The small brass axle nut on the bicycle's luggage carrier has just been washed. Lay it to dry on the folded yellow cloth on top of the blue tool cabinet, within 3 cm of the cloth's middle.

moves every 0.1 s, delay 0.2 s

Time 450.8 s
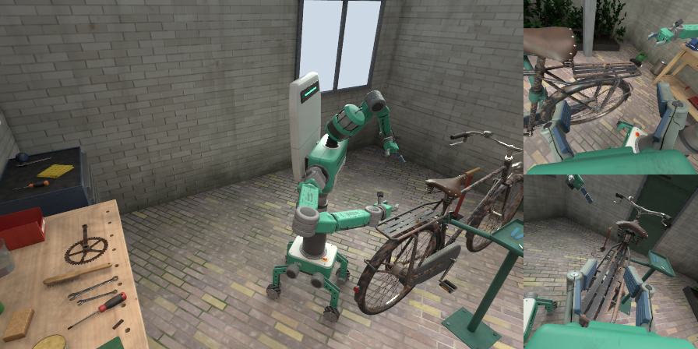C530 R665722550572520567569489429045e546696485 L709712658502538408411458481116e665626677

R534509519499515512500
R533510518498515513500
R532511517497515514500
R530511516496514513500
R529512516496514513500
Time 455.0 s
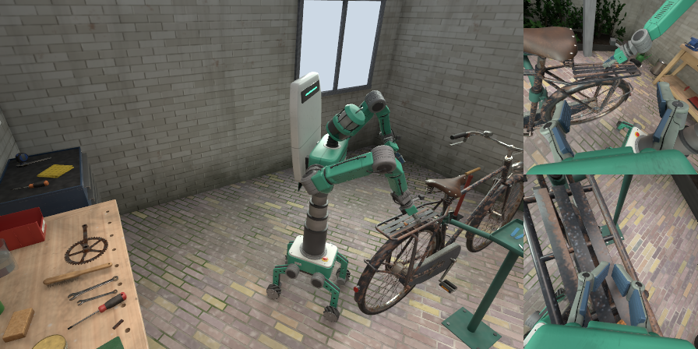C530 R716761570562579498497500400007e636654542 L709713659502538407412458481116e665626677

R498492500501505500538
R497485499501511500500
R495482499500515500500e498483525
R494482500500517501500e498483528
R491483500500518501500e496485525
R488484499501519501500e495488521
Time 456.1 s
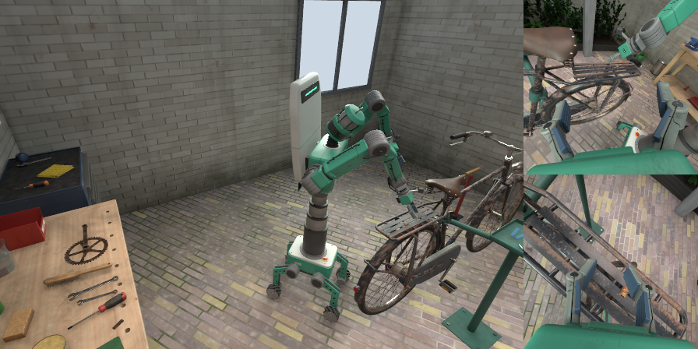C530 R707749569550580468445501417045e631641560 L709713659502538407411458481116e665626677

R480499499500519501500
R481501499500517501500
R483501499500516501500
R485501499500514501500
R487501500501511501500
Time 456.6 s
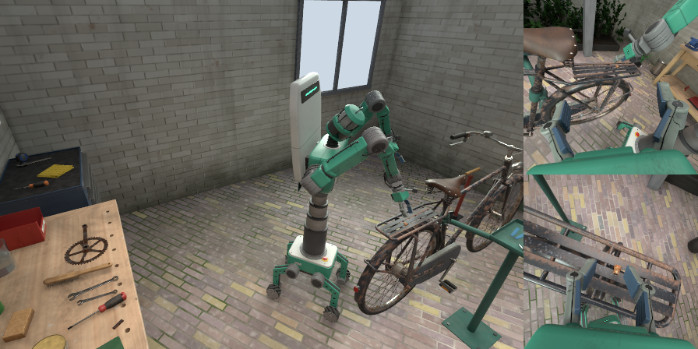C530 R699749569537581455423501437045e631640564 L709713659502538407412458481116e665626677

R492500500501506500500
R496499499500503500500
hold
hold
R502508496500499500500
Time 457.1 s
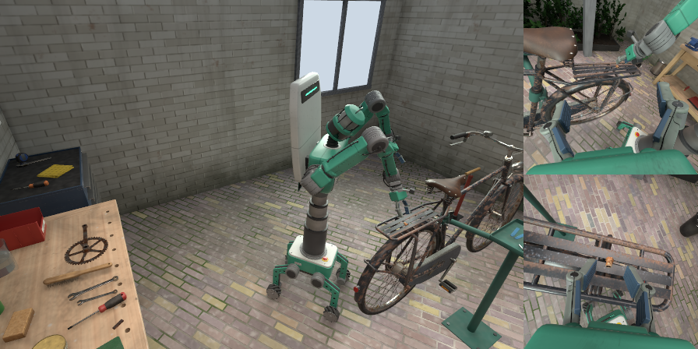C530 R695750569530582451414500448045e631641566 L709713659502538407412458481116e665626677

R504517492
R504521491
R503519493
R501515495
R500510497e508511493
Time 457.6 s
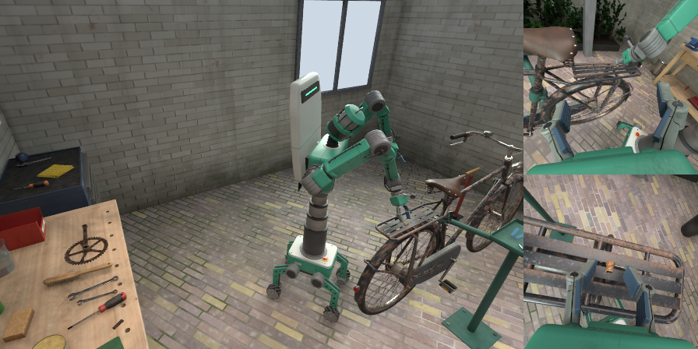C530 R697758566530582451415500448045e636646566 L709713659502538407412458481116e665626677

R500504498e505507492
Re503504496
hold
R498499500500500500463
hold
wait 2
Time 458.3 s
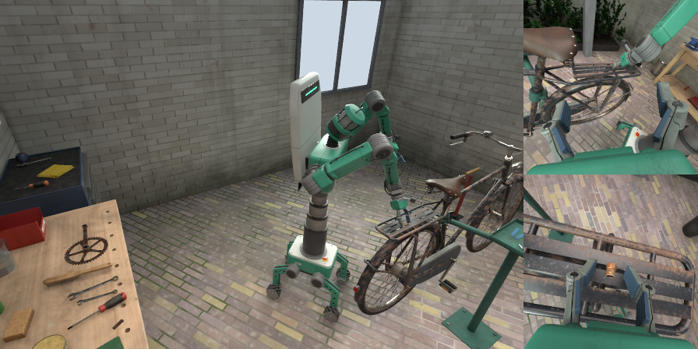C530 R697761565530582451415500448046e638648564 L709713659502538407412458481116e665626677

hold
hold
hold
hold
R499499499500500500494
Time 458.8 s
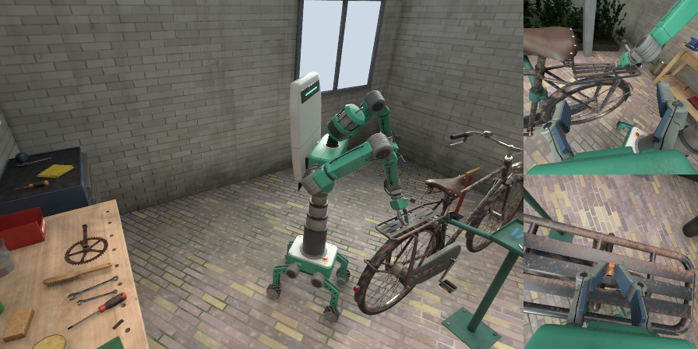C530 R697761565530582451415500448014e638648564 L709713659502538407412458481116e665626677

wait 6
R499485498
R498471495500499500500
R496458489500496500500
R494452480500494500500
R492450472500492499500
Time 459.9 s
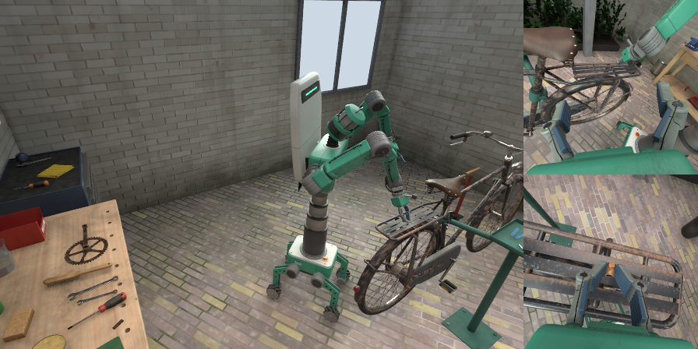C530 R697754564531582451416500446014e635645562 L709713659502538407412458481116e665626677

R490455466500490499500
R489459460499490500500
R489463457499490500500
R488467454499490499500
R488470453499490499500
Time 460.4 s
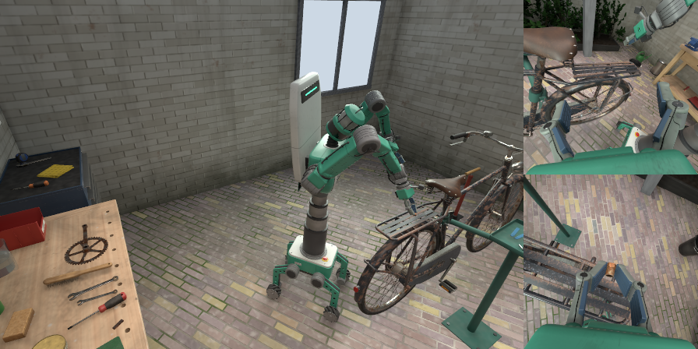C530 R693730547539581457426500433014e615632545 L709713659502538407411458481116e665626677

R487471451499490500500
R487474451499491500500
R487476450499490499500
R487478451499490499500
R488481456499492499500
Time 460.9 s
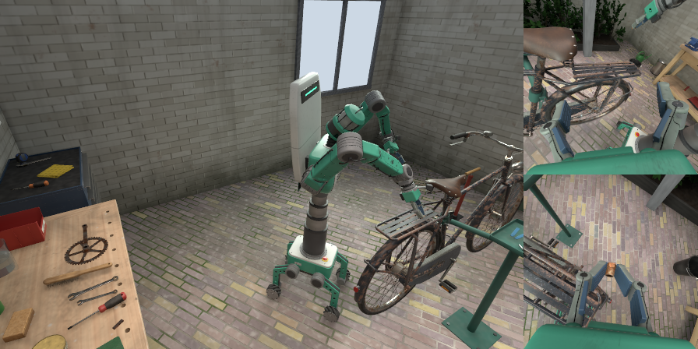C530 R687714518548580465441500419014e586633520 L709713659502538407411458481116e665626677

R490485466499494500500
R495491481499496500500
hold
R500498502
hold
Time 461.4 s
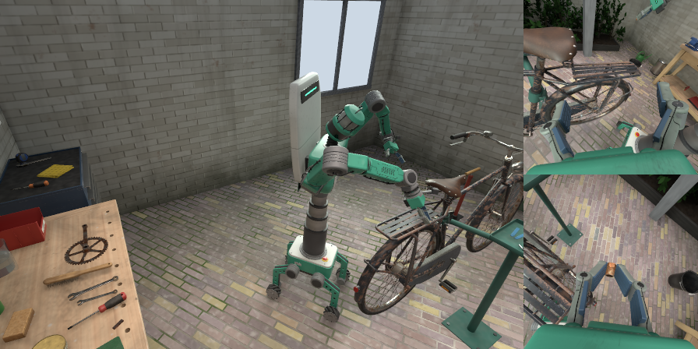C530 R683709503552580470450500414014e575639510 L709712658502538408411458481116e665626677

hold
hold
R500497502
hold
hold
R500498502
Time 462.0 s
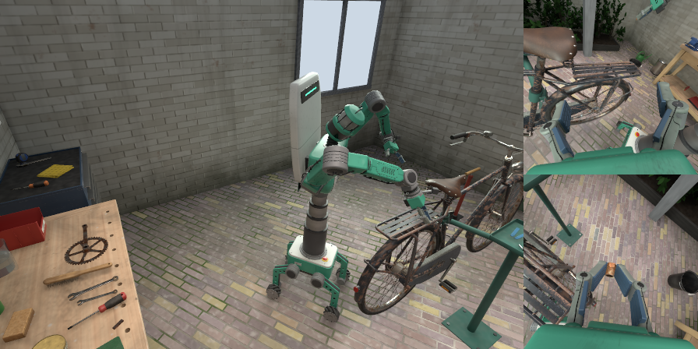C530 R683708503552580469449500414014e575639510 L709712658502538407411458481116e665626677

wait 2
B499499499
B498497498
B496495495
B493492492
B491488489
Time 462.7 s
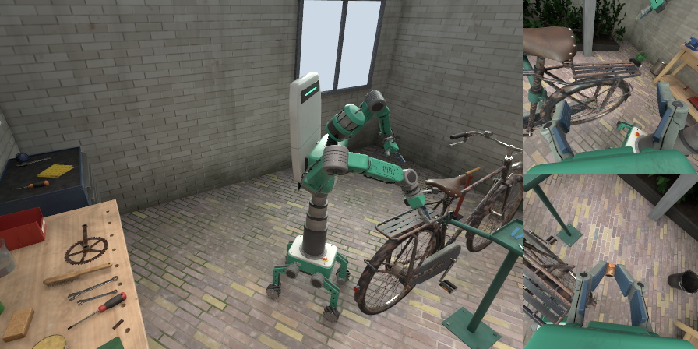C530 R682708503552580469449500414014e573639510 L708713658502538407411458481116e664626676

B488485486
B486483483
B483480481
B481477478
B479475475
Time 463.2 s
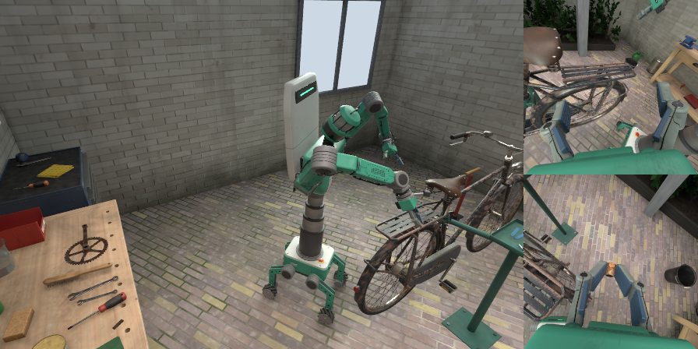C530 R667708495550580467445500417014e556639506 L701713648497538407411458486116e656626667

B477473472
B475470470
B472467468
B470464466
B468462463
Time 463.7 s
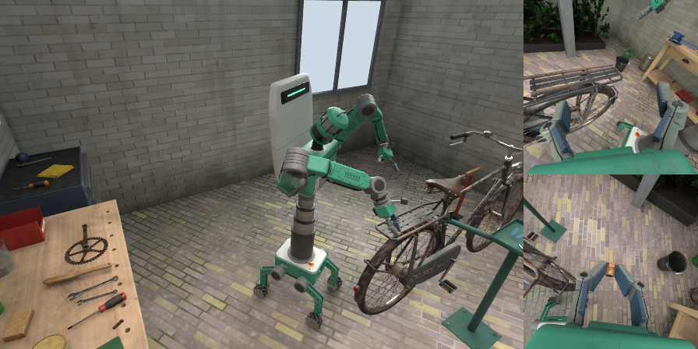C530 R639708482547580462438500422014e531639503 L686713631489538408410457494116e644626656

B467461461
R498499500 B464459459
B462456457
B461454454
B460453453
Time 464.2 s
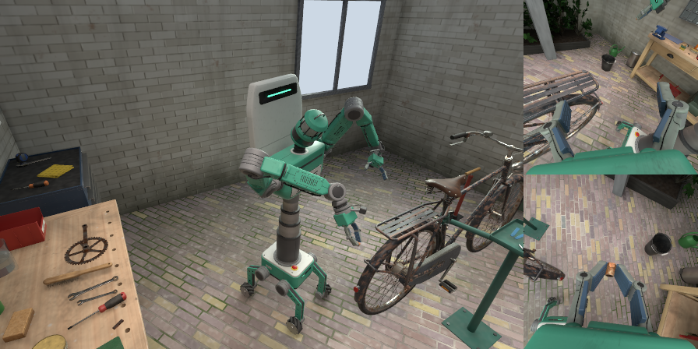C530 R591708466542580456427500431014e488639503 L659713608476538411410458506116e621626638

B458452452
B456450450
B455448448
B454447447
B452446446
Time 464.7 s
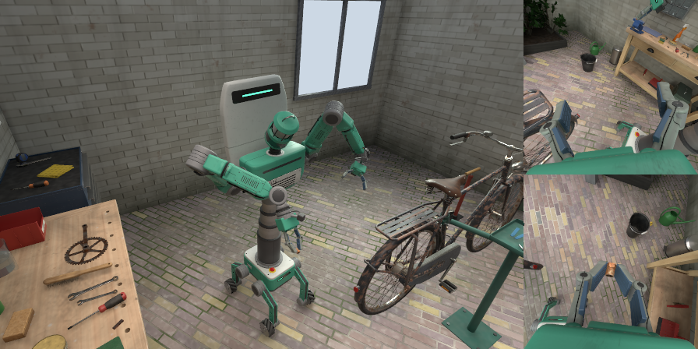C530 R522708456532580449415500447014e422639514 L616713582459538417413458524116e582626617

B451445445
B451444444
B450443443
B449443442
B449443442
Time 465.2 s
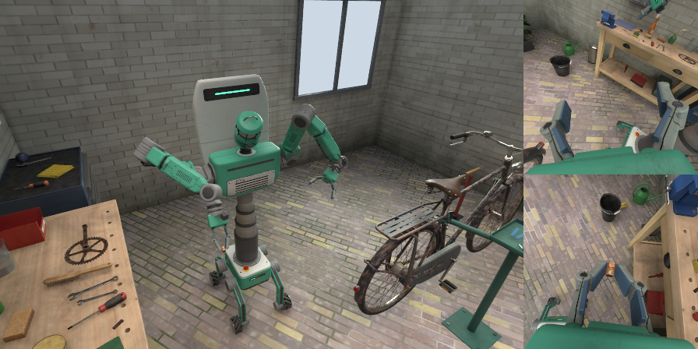C530 R457708459523580444407500463014e375639531 L572712566445538426418458539116e549626607

B449442442
B449442442
B448442441
B448442441
B448441441
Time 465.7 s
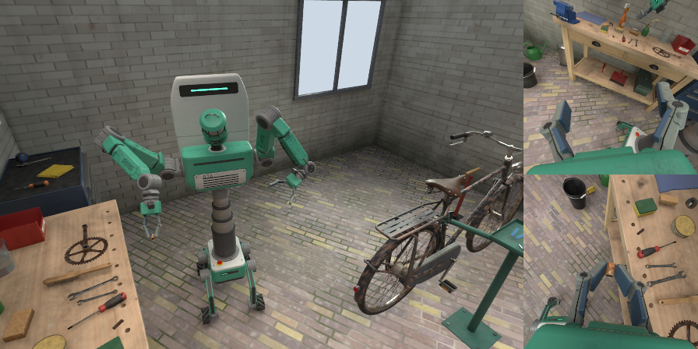C530 R375708480509580440401500486014e308639574 L512712557429538441430458557116e495626603

B449442442
B450443443
B450444443
B450444443
B451445445
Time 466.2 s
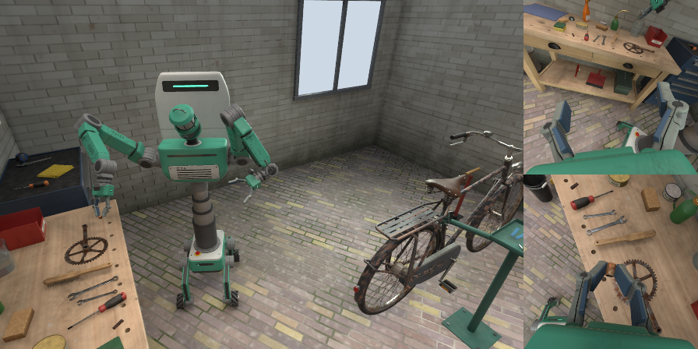C530 R313708512497580440400501506014e270639612 L462712560419538456442458570116e459626608

B453445446
B454447447
B455448448
B456450450
B457451451
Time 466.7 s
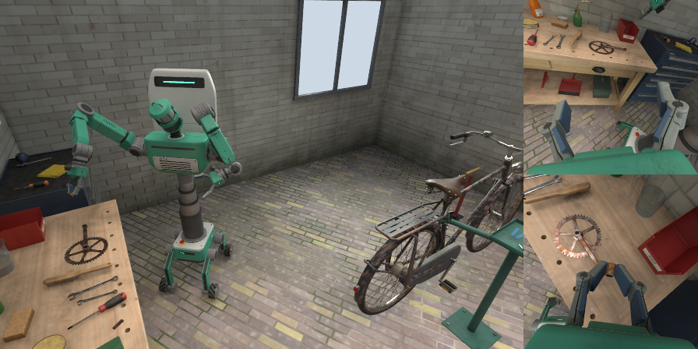C530 R251708563484580442404500528014e229639675 L407712576411538475459458581116e412626625

B458452452
B461454454
B462456456
B464458459
B465460460
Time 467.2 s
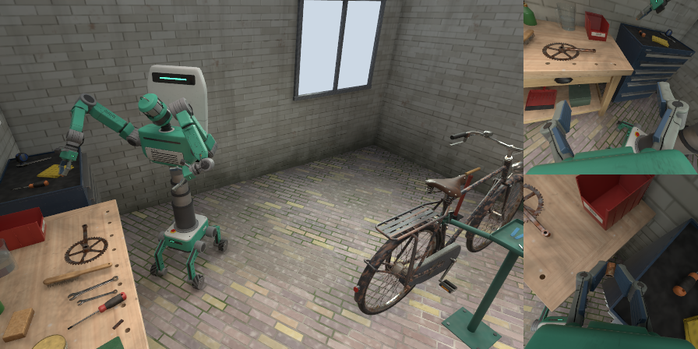C530 R211708612473580446410500544014e209639725 L368712598408538491475458587116e381626644

B468462462
B470465465
B472467467
B474469469
B476471472
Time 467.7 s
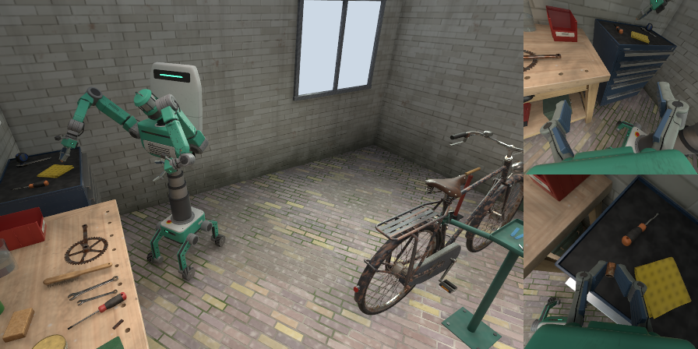C530 R186708655466580450417500556014e200638766 L339712619408538504487458590116e359626663

B478474475
B480477477
B483479480
B486482483
B488485485
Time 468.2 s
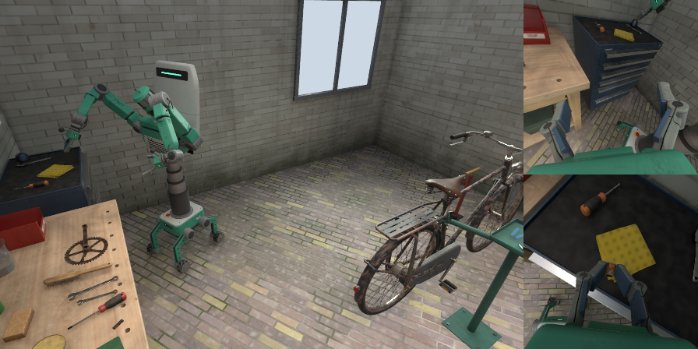C530 R173708687461580453423500564014e198638795 L321712636408538513496458591116e346626677

B490488488
B492491491
B495494494
B498497497
hold
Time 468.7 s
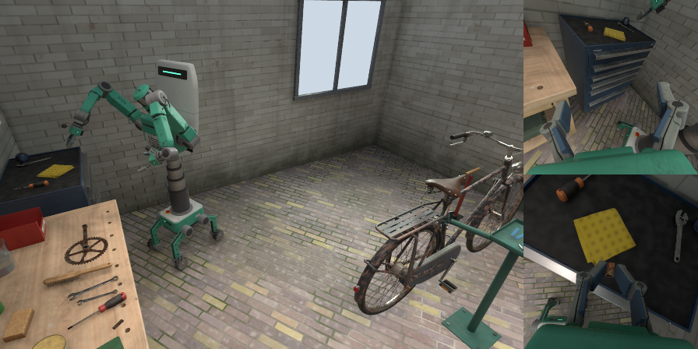C530 R167708703459580455426500568014e197638807 L313712645409538518500458591116e341626683

hold
hold
hold
hold
hold
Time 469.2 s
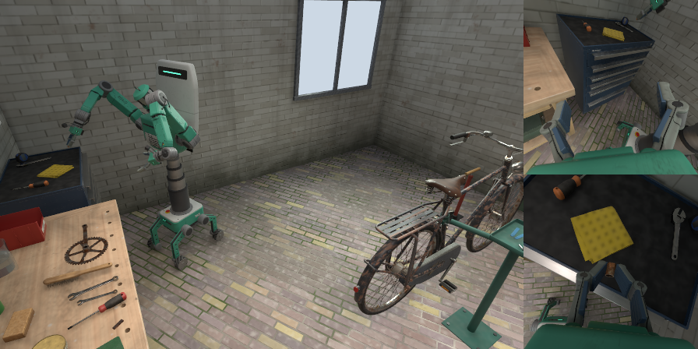C530 R167708703459580456427500568014e197638808 L313713645409538518500458591116e341626684

hold
hold
R496500489499500501500
R491503477498499502500
R486509466497498503500
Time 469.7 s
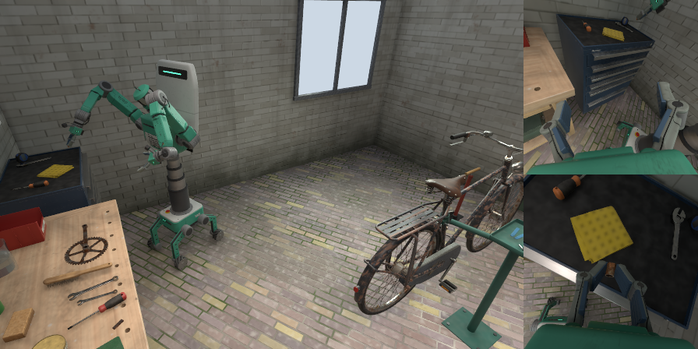C530 R167708703459580456427500568014e197639808 L313712645409538518500458591116e341626684

R483513462496498504500
R483518461495498505500
R485522464495498505500
R488523473496498504500
R492521482496498503500
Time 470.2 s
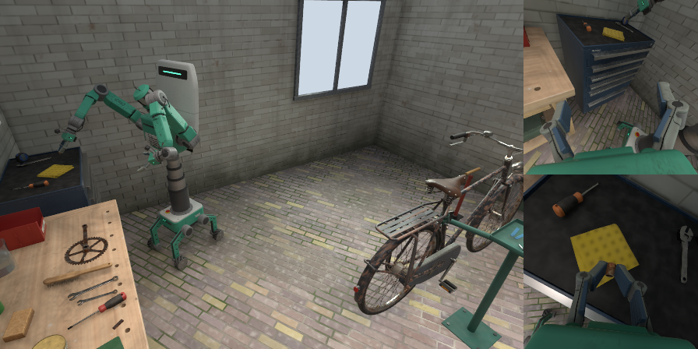C530 R159714686456575451425500566014e195642791 L313712645409538518500458591116e341626684

R497512491
hold
hold
hold
R499506498
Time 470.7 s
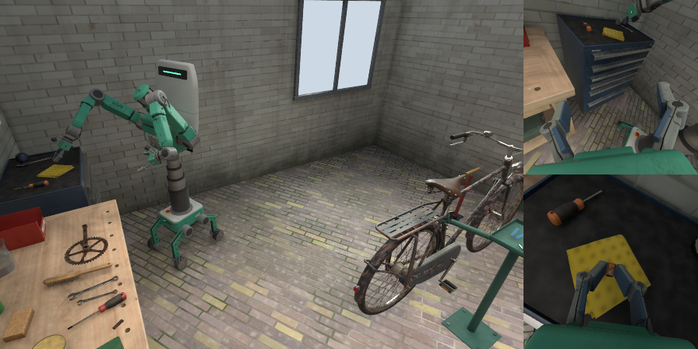C530 R155724677454571446424500564014e193647782 L313712645409538518500458591116e341626684

R496514495
R495518494
R497517496
R499515498
R500513499
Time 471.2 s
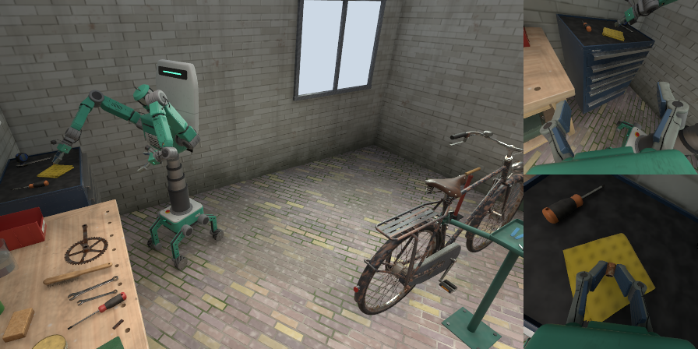C530 R153730675455571446424500565014e191651778 L313713645409538518500458591116e341626684

R500509500500501500500
R501506500
hold
hold
hold
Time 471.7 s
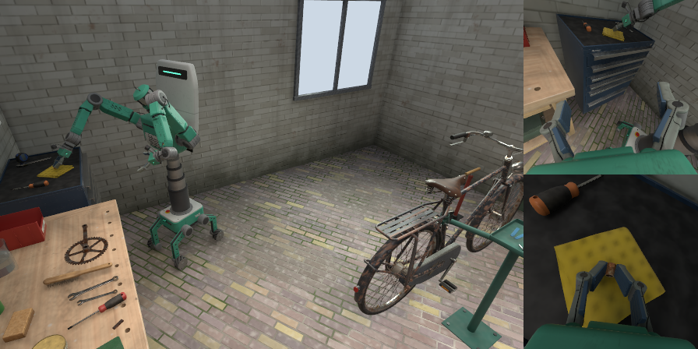C530 R153736674454571446424500565014e190653775 L313712645409538518500458591116e341626684

R501500501
R501501501500500500535
R501501501
hold
hold
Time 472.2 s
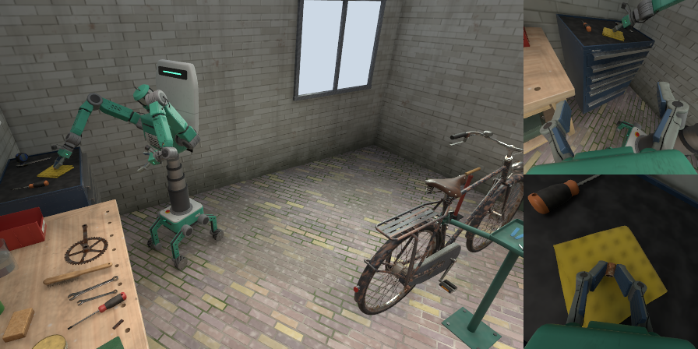C530 R153737674454571446424500565017e190654775 L313712645409538518500458591116e341626684

hold
hold
R502497501
R504486503
R507473507
R513461514502500499500
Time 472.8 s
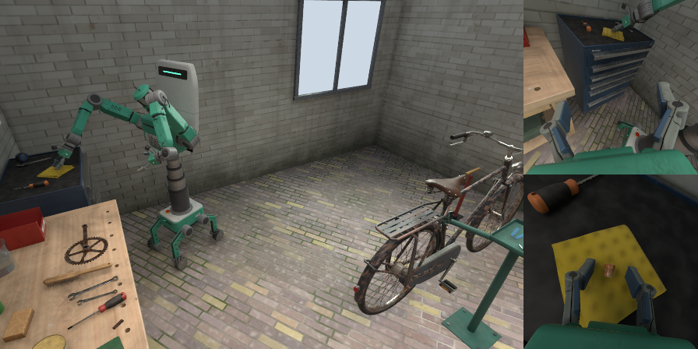C530 R153735675454571446424500565050e190653776 L313713645409538518500458591116e341626684

R519456521504500497500
R525456527505499496500
R527462530505499495500
R524470527505500496500
R519479520504500497500
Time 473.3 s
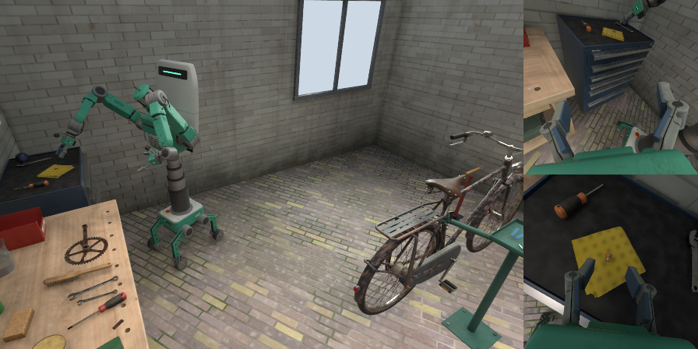C530 R163715686458576450424500564050e195641792 L313712645409538518500458591116e341626684

R511489511
hold
hold
hold
hold
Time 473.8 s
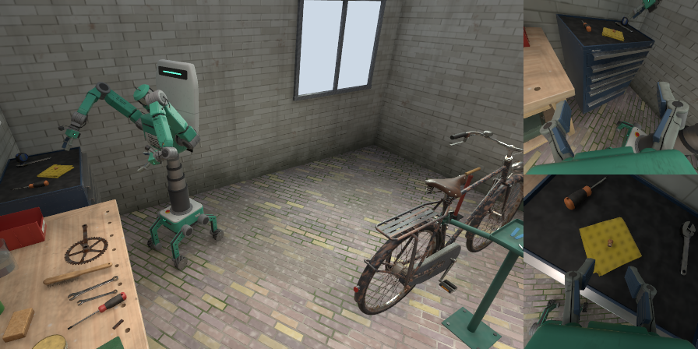C530 R167709692460579453424500564050e197639798 L313712645409538518500458591116e341626684

R502498501
hold
hold
hold
hold
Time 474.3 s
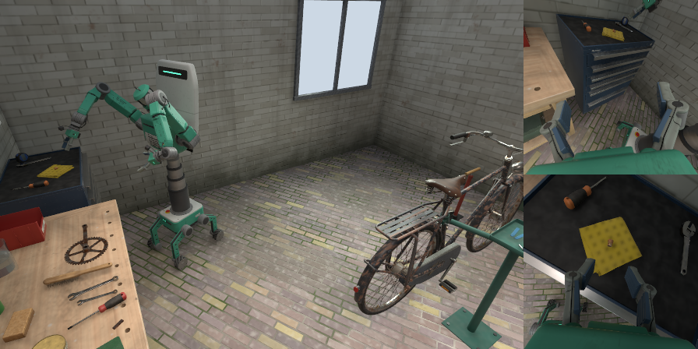C530 R167709692460579453424500564050e197639798 L313712645409538518500458591116e341626684

hold
hold
hold
hold
hold
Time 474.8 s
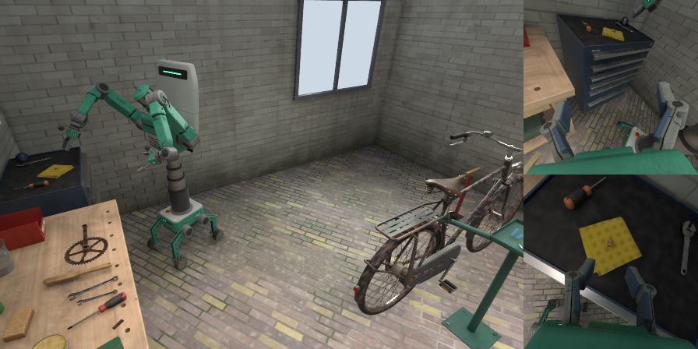C530 R167709692460579453424500564050e197639798 L313712645409538518500458591116e341626684

done
